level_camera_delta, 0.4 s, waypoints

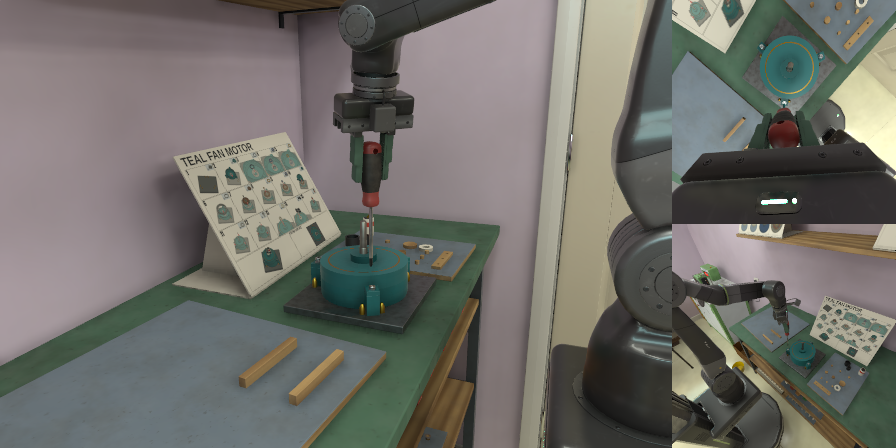R 49 148 787, -5 98 18, 95 -1 31, 33. Base. Camera 403, -1 28 96, 100 3 0

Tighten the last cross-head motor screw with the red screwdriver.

R476496530501398500490 B500500500
